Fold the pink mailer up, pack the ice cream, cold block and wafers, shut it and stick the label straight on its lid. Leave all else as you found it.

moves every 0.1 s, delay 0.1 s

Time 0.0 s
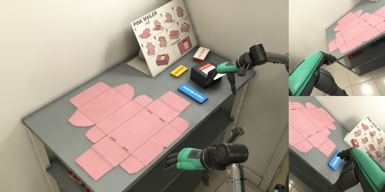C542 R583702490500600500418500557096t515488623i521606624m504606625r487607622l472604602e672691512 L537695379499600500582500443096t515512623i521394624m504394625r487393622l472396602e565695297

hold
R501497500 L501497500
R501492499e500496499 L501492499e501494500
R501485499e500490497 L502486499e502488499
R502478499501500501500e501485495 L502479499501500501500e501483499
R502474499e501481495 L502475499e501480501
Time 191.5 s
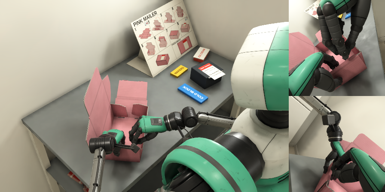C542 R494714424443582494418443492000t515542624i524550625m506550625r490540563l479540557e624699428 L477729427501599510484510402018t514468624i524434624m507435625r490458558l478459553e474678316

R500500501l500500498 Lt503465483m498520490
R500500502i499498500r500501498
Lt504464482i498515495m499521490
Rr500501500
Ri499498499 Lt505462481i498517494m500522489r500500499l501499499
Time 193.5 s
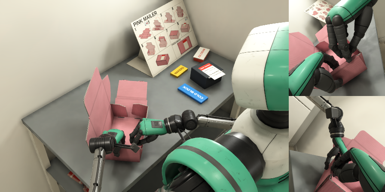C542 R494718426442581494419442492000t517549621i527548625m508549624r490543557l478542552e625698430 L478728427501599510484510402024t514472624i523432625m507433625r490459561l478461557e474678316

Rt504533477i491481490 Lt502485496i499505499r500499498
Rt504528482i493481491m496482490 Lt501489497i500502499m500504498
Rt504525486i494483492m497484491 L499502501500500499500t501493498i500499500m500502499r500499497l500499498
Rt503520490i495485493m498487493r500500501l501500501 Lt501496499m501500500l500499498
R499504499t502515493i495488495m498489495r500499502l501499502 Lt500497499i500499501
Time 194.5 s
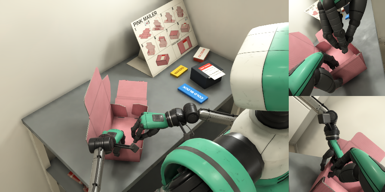C542 R498710432447585495415447494000t516546622i524551626m506550624r490542560l479540554e626697432 L477729427502599510484510402022t514470624i523432625m506434625r490458557l478459553e474678316

R513498554500507483500t499481503i500515500m501516501 Lt505462482i498519494m499519492
R510506557500508481500i500512500m499510501r500498504l500500502 L499500499t506459479i498520493m499520491r500500499l500500499
R510509556500508480500m499504500r500500502 Lt505460479i498520493m499520491
R508516551500508480500t500498500 Lt505460478m499520490r500500499l500499498
R505524544500508482500l500500502 Lr500500499
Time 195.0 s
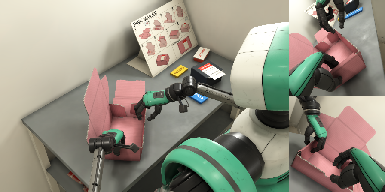C542 R505714459476597500403477505024t515528625i524566626m506567625r490540566l478540558e620691445 L477729427502599510484510402015t515466623i524436625m506437625r490457557l478459552e474678316

R500534527500505489500
R498536509500503496500 L500500500500501500500t504461478
R504525493501507500500l501499501 L498500499500507500500
R512510485501513500500 L497500499500513500500
R516501481501516500500 L496500500501516499500
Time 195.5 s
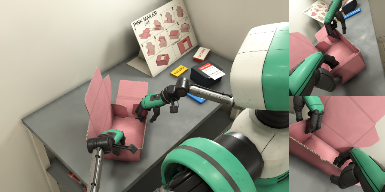C542 R507727464487599502403486518024t515527625i524566626m506567625r490540566l479539560e619693442 L477729427502600510476510403014t515465623i525436625m508436625r490457556l478458551e473677317

R515499481500516500500 L496500501501517499500
R514499481500516500500 L496500502500517500500
R513500481500516500500 L496500503500517500500
R512501481500516500500 L497500504500516499500
R511501480500516500500 L497499504501516499500
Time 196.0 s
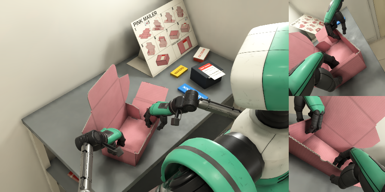C542 R514727455487599506412486545024t515527625i524566626m506567625r490540566l479539560e625699430 L475729428505599509449510414014t515465623i525436625m508437625r490457556l478458551e472677323

R511500480500516500500 L498499504501516500500
R510500480500516499500 L499499505501517500500
R509500481500516499500 L500500506500517500500
R508501481501516499500 L500500507500516500500i496520492m497520490
R508501481501516500500 L500500507500516500500
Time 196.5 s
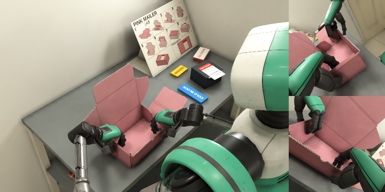C542 R519727445490599509428486568024t515527625i524566626m506567625r490540566l479539560e625703416 L474729430507599507427510432014t515465623i525436625m508436625r490457556l478458551e472676334

R506499483500514500500t500498500i500503500m500502500 L501500507499513500500
R502496490500509500500 L503500505498502502500e498495509
R498493499 L504500502497493504500
R498488502 L503500500497492503500
R499484501
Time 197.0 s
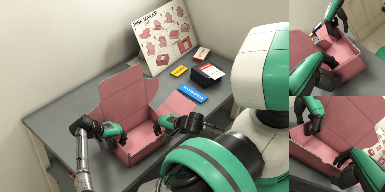C542 R520724441491599511438486577029t515525625i524569626m506569625r490540566l479539560e622704410 L475729432505600504425506434014t513465623i524437624m507436625r490457556l478458551e472675337

R500481500 L500500500
R500481501500497500500
R500481503500486500500
R501483506500476500500
R503488512500470500500
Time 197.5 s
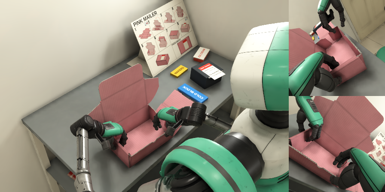C542 R520715442489599509426486566029t515525625i524569626m506569625r490540566l479539560e623703415 L475729432505600504425506434014t513465623i524437624m507436625r490457556l478458551e472675337

R503493517500469501500
R503499519500468501500
R502502519500469501500
R503503520499469501500
R503503520499469501500
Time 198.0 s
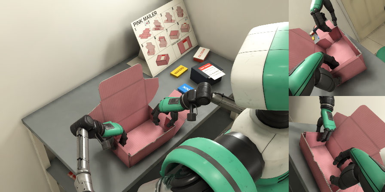C542 R522714451485599503403485518029t515525625i524569626m506569625r490540566l479539560e632694434 L475729432505600504425506434014t513465623i524437624m507436625r490457556l478458551e472675337

R503503521499469501500
R503504521500469501500e496483527
R503504521500469501500e488487522
R502503521499469501500e482490519
R502502520499470501500
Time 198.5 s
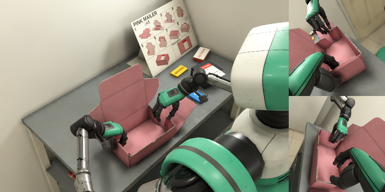C542 R523716460485599494408484465029t515525625i524569626m506569625r490540566l479539560e629686448 L475729432505600504425506434014t513465623i524437624m507436625r490457556l478458551e471675337

R502503518500472501500
R501502511500482501500
hold
hold
hold
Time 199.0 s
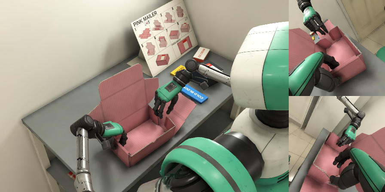C542 R523717465485598489420482442029t515525625i524569626m506569625r490540566l479539560e622684452 L475729432505600504425506434014t513465623i524437624m507436625r490457556l478458551e471675337

hold
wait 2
R501501500
hold
hold
R500501500t500501500i500499500m500499500
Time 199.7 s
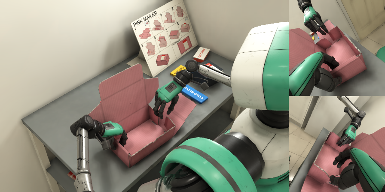C542 R524717465485598490420482442029t515525625i524569626m506569625r490540566l479539560e623684452 L475729432505600503425506434014t513465623i524437624m507436625r490457556l478458551e472675337

R503511499 Lt506465482i497517493m498518491
R505521499500501500500t500504500i500496500m500497500 Lt505469485i497515494m499517492
R505526499t501505499i500497499m500498499 Lt505471487i498514495m499515493
R502523500t501512497i499493498m500495498r500500498l500501498 Lt505473488i499513496
R498516499t500504500i500495500m500496500r501500500l500501500 Lt505474489i499512496m498513494
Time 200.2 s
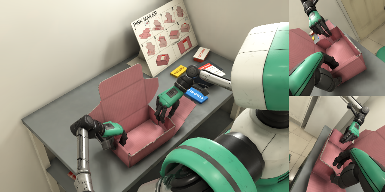C542 R525726465485598490420482443019t515531624i524565625m506565624r490540566l479539559e624686449 L475729432505600503425506434015t513466623i523437624m507436625r490457556l478458551e472675337

R496508498r500500501 Lt503480492i499509497m499510496
R497502498t499499501i500498501m500497501r500500501l500500501 L501500501t501493498i499503499m500504499
Rt500503500i500495500m500496500 L502499502t500501500i499500500m501500500
Rt500504500i500494500m500495500 Li500499500m500499500
R499500500499500499500t500504500i500494500m500495500 Lt500500499i500498500m500498500
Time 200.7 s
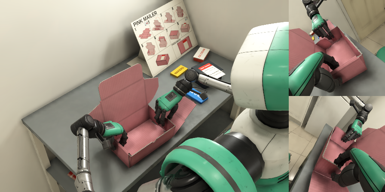C542 R524728464485598490420482443009t515534624i524558626m506559625r490540566l478539560e623687449 L476729432505600503425506434020t513470624i523435625m507435625r490457556l478458551e472675338

R496501501495500495500t500504500i500494500m500495500 Lt500499499m500498500
R493503501491500491500t500504500i500494500m500495500 Li500499500
R493503502489500490500t500504500m500495500 Li500499500
R494504502490500491500t500501500m500499500 Lt503500501i501498501m499500500r500503510l501503509
R496505503492500493500t501512496i498494497m500495497r500500498l501500499 Lt503495499i500501500m499503499r500503509l501503508
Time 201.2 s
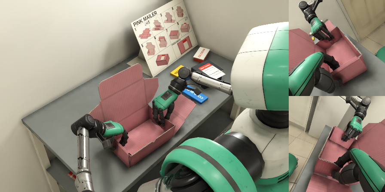C542 R522729464498597476418485445001t515537625i524551626m506554626r490540566l479539560e614685451 L476729433505600503425506434023t513471624i523433625m507433625r490458558l478459552e472675338

R498507503494500495500t503523490i497490495m499491494r500500497l500500497 Lt503489497i500505499m499506498r500501505l501501504
R500510502496500496500t503529487i496488494m499488493l500500497 Lt501485496i499507498m499508497r500499498l501499498
R500511502t504527487r500500497l500500498 Lt501488497i500505499m500506498
Ri497487494m499486493r500500497l500501498 Lt500490497m500503499l501500498
Rt504526488i498486494m498487493l500501498 L500501502500500500500t500494498i500500501m500501500r500499497l500500498
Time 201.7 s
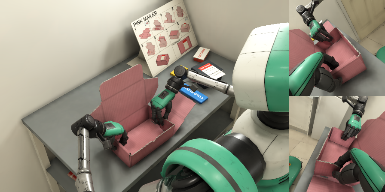C542 R521730464501596473418485445000t514540624i522550625m507554625r490540561l480540554e610685452 L476728432504600503425505434014t514467623i523437624m506438624r490459560l479460555e472675338

Rr500500497l499500498 Lt499497500i500498501m500499501l500500498
Lt499499500l500500498
R501504500498501499500r500501497l499501499 Lt499500500i500498500m500498501l500499499
Lt499501500i500498500r500500501
Ri498484493m503489494 Lt500501500r500501502l500500502
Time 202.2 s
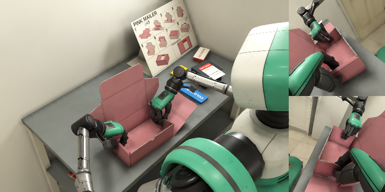C542 R521731465502596471417485446000t514541623i521551626m502552624r491540557l479541551e609685452 L476728432504600504425505434018t514468623i523435625m506435625r490458558l478459553e472675338

Lr500501503
Rt503525488r499501499 Lr500501503l501501503
Rm499490495 Lt501500500r500500503
Lr500500503l500501502
Rt500520491i492487494m499493496l500500499
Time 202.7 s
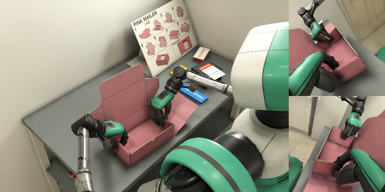C542 R521731465502596471417485447000t517540624i528550625m506552624r490541557l479542551e609685452 L476728433504600504425506434020t514469624i523434625m506434625r490459561l479460556e472675338

R502501500t500507498i497496499m501497499l501500500 Lr500500503l500500502
R502497500t501499500i501500500m501500500l501500500
R503493501500501499500t500498500i502501500m501501500l500500501
R503489502500502499500t500498499i502502499m500502499
R501485505498502497500i502506501m500503500
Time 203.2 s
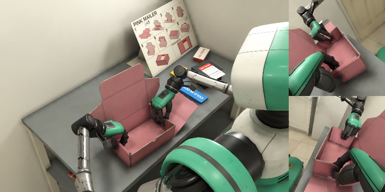C542 R522729465503596471416487448001t517536624i527550626m507554624r490541556l478542551e611684452 L476728433504600504425506434020t515469624i523434625m506434625r490459563l479460558e472675337

R499484507495501496500t500497499i502509499m500506500r500499502l500499501
R499489505495501496500t499490500i500519498m500511501r501498503l500500503 Lt501499500r500500501
R500496502t499488501i498516499m500510501r500499506l501498505 Lt501498500i500501500m500502500l500500499
Rt499492501i498510500l500499503 Lr499500500
Rt499499500i497502500m499503500r500499503l501497504
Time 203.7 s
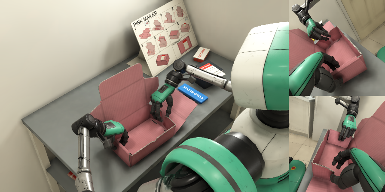C542 R522724467507594466415488450027t516525624i526568625m507566625r490540562l479540556e608682454 L476728433504600504425505434021t515470624i523434625m506435625r490459563l478460557e472675338

Ri497498500r500500502l500499503
Ri498499500r500500502 Lt500499500m500501500
Rt500501500
R499500499r500500502l500500501
Li500499500
Lt500499500r500501501l501500501
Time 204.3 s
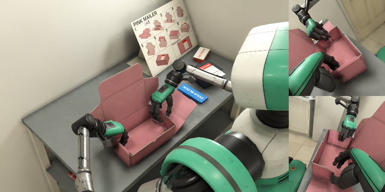C542 R522724467507594466415488449025t515527624i524567625m506567625r490540565l478539559e608682454 L476728433504600504425505434021t515470624i523434625m506435626r490459563l478460557e472675338

R499500500r500501501
hold
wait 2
R501501504500499500500 Lr500500501
R502504507
R501507506
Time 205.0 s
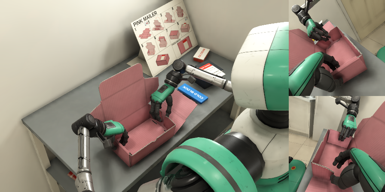C542 R522725468507594466415488449025t515527624i524567625m506567625r490540566l478539559e607682455 L476728433504600504425505434021t515470624i523433625m506435626r490459564l479460558e472675338

R499508503
R499508501
R500507500
R501507498
R502508496
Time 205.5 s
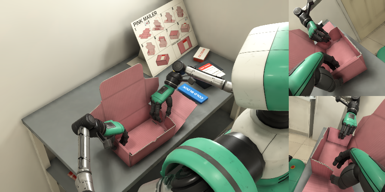C542 R522728468506594467415487449025t515527624i524567625m506567625r490540564l478539559e607682454 L476728433504600504425505434021t515470624i523433625m506434626r490459564l479460558e472675338

R503508494
R503508493r499500503
R503508493l501500501
R502508494
Rr500500502
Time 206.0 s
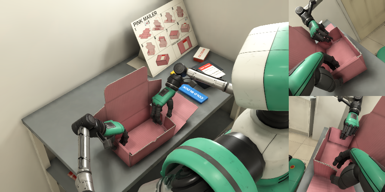C542 R523729466505594467415487449025t515527624i524567625m506567625r490540566l479539559e609684453 L476728433504600504425506434021t515470624i523433625m506434626r490459564l479460558e472675338

R502507497
hold
hold
Rt500502500i500498500m500498500
R501508498t500504500i500496500m500496500r501500500
Rt500504500i500495500r500500499
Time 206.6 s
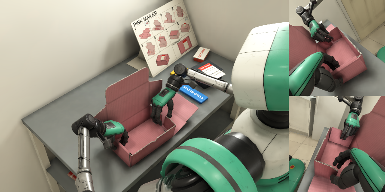C542 R523729466505594468415487449022t515528624i524565625m506565625r490540566l479539559e609684453 L476728433504600504425506434021t515470624i523433625m506434626r490459564l479460558e472675338

R501509498t500504500i500495500m500496500
Rt500504500i500495500m500496500
R502509498t500504500i500495500m500496500
R502509498t500504500i500495500m500496500
R502510498498500498500t500504500i500495500m500496500
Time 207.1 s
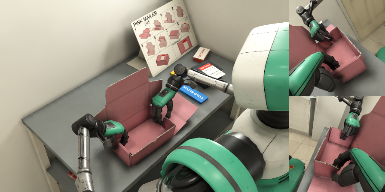C542 R523729465505595468415487449010t515534624i524558625m506559625r490540566l479539559e609684453 L476728433504600504425506434021t515470624i523433625m506434626r490459564l479460558e472675338

R501510498500500499500t500504500i500495500m500496500
R501511499503499501500t499505500i500495500m500495500r500500501
R500511499504499502500t499505500i500495500m500495500r500500501
R500511500504500503500t500505500m500495500
R500511500503500503500t501509497i498495498m500497498r500500501l500501500
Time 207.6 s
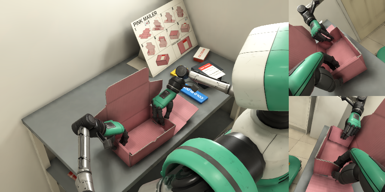C542 R522730466499597475416485448000t515538625i524552626m506553626r490540564l479539559e613685452 L476728433504600504425506434021t515470624i523433625m506434626r490459564l479460558e472675338

R500511501503500502500t502519491i497491495m499493495r500501498l500500498
Rt503527486i496487493m499490493r500500497 Lt501500500
R500508501500500499500t503525488i496486493r500501497l501500497
R501507501i495484493m500491495r500501497
Rt502521490m500494497l501501498
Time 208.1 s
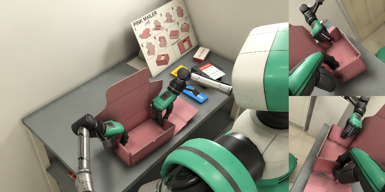C542 R521731465495598480417485446000t516543623i522553626m506548622r490541560l479540556e614686451 L476728433504600504425506434021t515470624i523433625m506434626r490459564l479460558e472675338

Ri497482492m499494497r500501497l500501498
hold
Rt502528485i499479490m499492495r499501498l500500498
R503506501t503536479i492477488m499488493r499501498l500501498
R503506501499501500500t503536477i491476487m500490493
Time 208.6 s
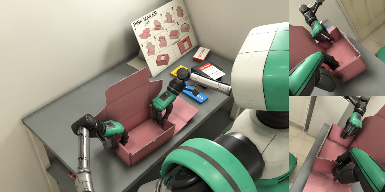C542 R521732466496598480417485446000t517544622i525554626m505541618r490543557l478541553e614686451 L476728433504600504425506434021t515470624i523433625m506434626r490459564l479460558e471675338

R503507502501501502500t503535479i491474486l500501498
R502508503503501503500i491471484m499496497
R501508503504501503500t503532480
R501508503504501503500
hold
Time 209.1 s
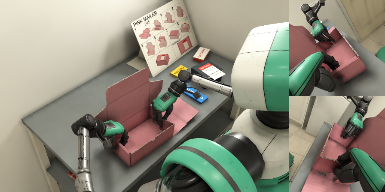C542 R521733466490598486418484446000t516546622i525555626m505538616r489543556l478543551e616687449 L476728433504600504425506434021t515470624i523433625m506434626r490459564l479460558e472675338

Rt504533479i490470484m500496498
R502506503
hold
hold
Rt503532480 L501502499498500501500
L504501497496499503500
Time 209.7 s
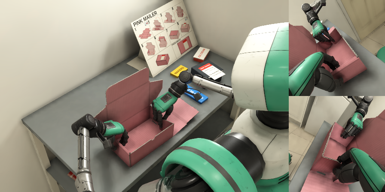C542 R521733466489598487418483446000t516546622i526554627m505537617r489543555l478543551e617687449 L476728433504600504425506434021t515470624i523433625m506434626r490459564l479460558e471675338

L505501495498500502500t501488496i500506498m500507497
L503501495502500497500t503473490i499514496m499514494r500500498l500500498
L499502497506500493500t503470487i498516495m499516492r500500497
L497502498508499490500t505462479i497518493m499518491r500500497l500500498
L496502499510499488500t504467481r500499497l501499498
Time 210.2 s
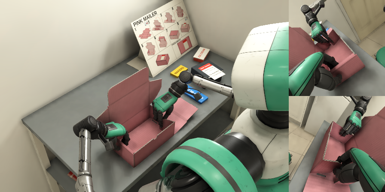C542 R521733466489598486417484446000t516547622i526553626m505537616r489543556l478543551e617687449 L478728431507600507425510434004t516460622i523441623m506442623r490459562l478460556e472676334

L496502499511499487500t504466480i498517493m499516492l501499498
Rt505532481i489470483 L497502499511500486500i498518492m498518491r500499497l501499498
L497502499511500486500i498519492l500500498
L497502499511499485500l500500498
L497502500512499486500i499520491m503519489r500499498l500500498
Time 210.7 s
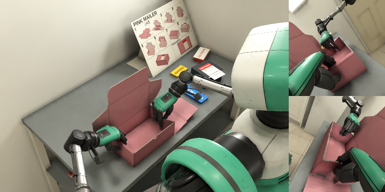C542 R521733466489598486417483446000t516547622i526554626m505537616r489543556l478543551e617687449 L477728430528593525430537439003t515458621i521440624m500441624r490457559l479459554e476681331

L497502501509499489500
Ri488468482m499496497 Lt505469482i499522490m503520488r500500498l500499498
L501500501498500500500
L502499501493500507500
L503500501490501512500i492520492m498519489r500500499
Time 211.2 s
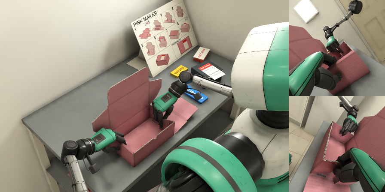C542 R521733466489598486417483446000t516547622i526553626m505536616r489543556l478543551e617687449 L477729431535589531435546440003t519458621i530440624m506441625r490457556l478458551e477682331

Rt505534480i487467481m500495497 L503501501488502514500e488487501
L503502501487502514500t500468482i490520491
L504504501486501515500
L503506501486501515500
L502507501486501515500
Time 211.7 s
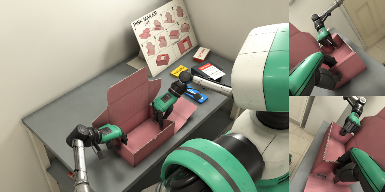C542 R521733466489598486417484446000t515546623i526553627m505536616r489543556l478542551e617687449 L477728431512599511426516434003t517458622i522440624m508441624r490457555l478458551e472676334

L501508501487500514500
L501510501488500514500
L500511500489500512500t502467480m498517492
Rt506533480 L499512499490500510500
Lt504464478i499516493m498516492
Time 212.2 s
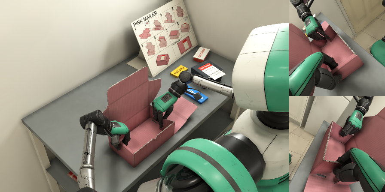C542 R521733466489598486417484446000t515547623i526553627m505536616r489543556l478543551e616687449 L478728431490599492426488434003t517460622i521442623m508443623r490457556l478458551e470672341

L497508498499500500500
L496506497503500495500
L496504496505500493500
L496503497504500494500
Rt507533480i487466480 L497504498502500497500
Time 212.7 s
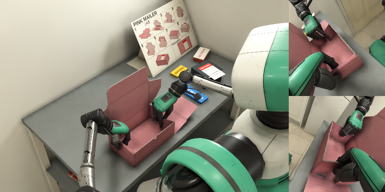C542 R521733466489599486417484446000t515546623i526553627m505536616r489543556l478542551e617687449 L478728431495600496425493434003t517460622i521442623m509442623r490457556l478458551e470674338

Lt504465479i499518493m496517491
hold
hold
L501502498501496498500t502475487i498513494m496513493
L504501497503494496500t500492497i499504498m498504498
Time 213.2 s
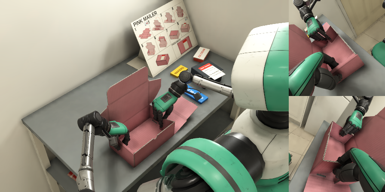C542 R521733466489598486417484446000t516546623i526553627m505536616r489543556l478542551e617687449 L478728431497600498426496432003t517460622i522442624m509442624r490457556l478458551e470674337

L504501497506495493500t499500500i499500500m501500500
L501500499508498492500t501499500m501500500
L499501500509499491500
Rt508532481i487465479 L499502500508500491500
L499504500505500494500t499500500i502497501m497500500r500503510l501503509
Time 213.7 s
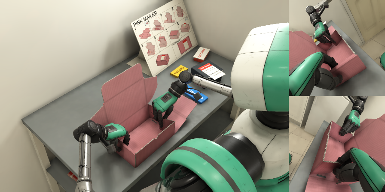C542 R521733466490598486417484446000t515546623i526553626m505535616r489543556l478542551e617687449 L479728430511599510430515430007t517463623i522440624m509441624r490457556l478458551e472677331

L500507500t499495499i501499500m497502500r500503508l501503507
L500510501t499490497i501502499m498505498r500501504l501501503
L500513501t500487496i500505499m499507498r500499498l501499498
L501515501t499489496
L501516500t500485494i499504499m499506497r500499498l500500498
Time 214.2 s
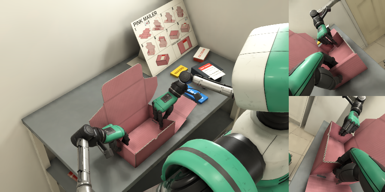C542 R521733466489598486417484446000t515546623i526553626m505535616r489543556l478542551e616687449 L479728430512598514430518431005t517462623i523442624m506442624r490458559l479460555e473678330

L500517500t502471486i498510495m499512493l500500498
L500517500t505461477i497516493m499518490r500500498
Lt505461476l500499498
L500517500i498515493r500501499
Lr500501499l500499498
Li499516493
Lr500501499l500499499
